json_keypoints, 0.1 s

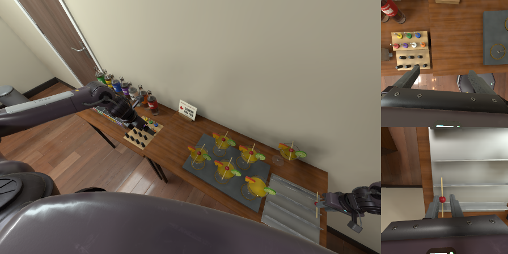R 339 -570 79, 0 0 -100, 20 98 0, 23. L 473 341 243, 27 -13 -96, -43 -90 0, 110. Base. Camera 126 16 822, 56 14 -81, 23 -97 0
{"right": {"points": [338.4, -569.4, 199.2, 334.4, -590.7, 79.2, 343.2, -548.4, 79.2]}, "left": {"points": [441.5, 356.6, 357.5, 445.8, 282.5, 243.0, 501.1, 400.1, 242.7]}, "base": [0.0, 0.0, 0.000]}

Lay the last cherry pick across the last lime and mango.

{"right": {"points": [339.0, -576.5, 194.2, 333.4, -597.4, 74.2, 345.1, -555.9, 74.2]}, "left": {"points": [441.3, 356.9, 357.5, 445.6, 282.8, 243.0, 501.0, 400.4, 242.7]}, "base": [0.1, 0.2, 0.000]}
